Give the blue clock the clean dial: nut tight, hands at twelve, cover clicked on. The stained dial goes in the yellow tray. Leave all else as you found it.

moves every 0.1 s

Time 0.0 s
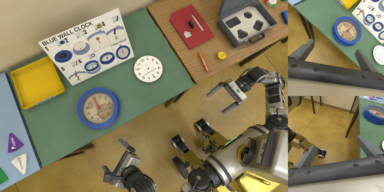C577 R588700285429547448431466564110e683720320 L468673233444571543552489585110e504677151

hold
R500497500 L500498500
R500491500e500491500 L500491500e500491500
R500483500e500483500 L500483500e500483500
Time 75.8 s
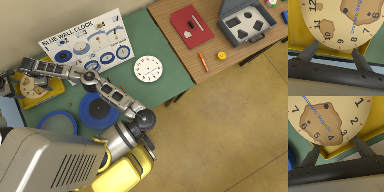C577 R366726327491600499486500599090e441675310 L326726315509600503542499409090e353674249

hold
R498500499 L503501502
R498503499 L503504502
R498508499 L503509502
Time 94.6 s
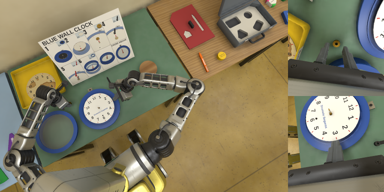C577 R458730301445578471456502590000e559686301 L390733297500600499570500429036e371681228

R500499506497494510500
R500499504499496507500
hold
hold
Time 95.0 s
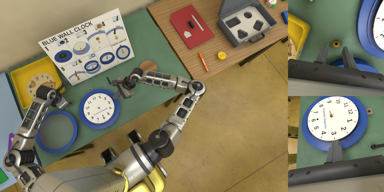C577 R458730303439571465450499587000e561687300 L390733297500600500570500429036e371681228

R500500500499500500500
hold
hold
L500502501
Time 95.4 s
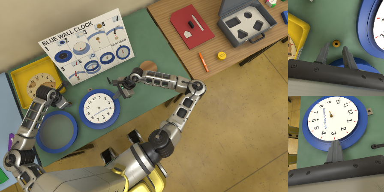C577 R458730303439571464450500587000e561687300 L390733297500600500570500429036e370681228

L500505501500499500500
L501509501
L502511501
L501511500
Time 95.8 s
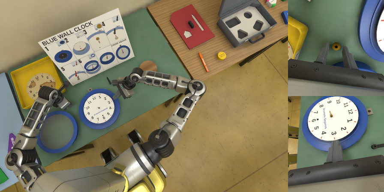C577 R458730303439571464450500587000e561687300 L391737297500600500571500430036e371682228

L500510500500500499500
L500506500
hold
hold
L500500500
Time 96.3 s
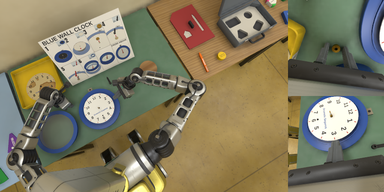C577 R458730302439571464450500587000e561687300 L391739297500600500571499430036e371684228

L500500500500500500464
hold
hold
hold
L500499500
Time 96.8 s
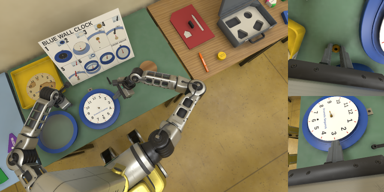C577 R458730303439571464450500587000e561687300 L391739297500600500571499430021e371684228

L500493500501498500500
L501484500501496500500
L504471499500492500500
L511464498499488500500
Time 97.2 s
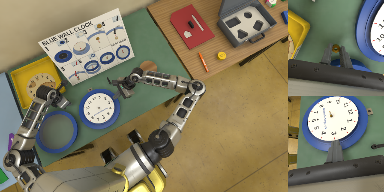C577 R458730303439571464450500587000e561687300 L392732297501600500576500435021e371681228

L527472496500486500500
L543486493500485500500
L550496492499486501500
L551499492500487500500
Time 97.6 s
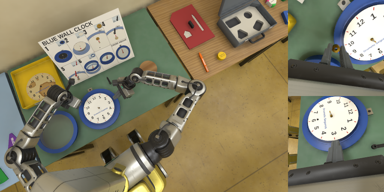C577 R458730303439571464450500587000e561687300 L411724294499600500589501455021e374678231

L551500492500487500500
L550500492500486500500
L547502493500487500500
L539505494500490499500
